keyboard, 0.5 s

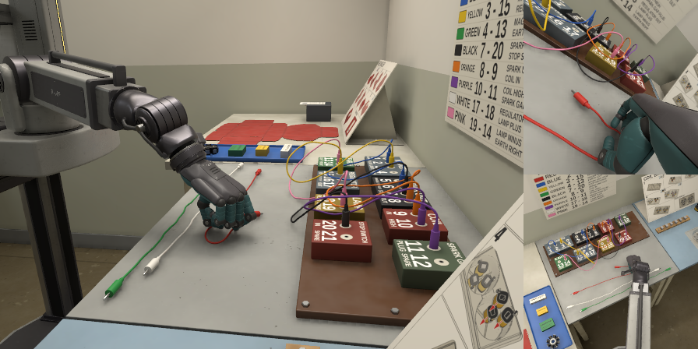R -69 311 645, 0 100 -1, 91 0 -41, 2, tips 17 32 104, 18 64 105, 6 34 82, -9 30 75, -17 31 65. Base. Camera 314, -1 30 95, 100 2 0

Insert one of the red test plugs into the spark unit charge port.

> r13 s1 z4 thumb 0 -1 0 middle 0 1 3 ring 0 1 2 little 0 1 5
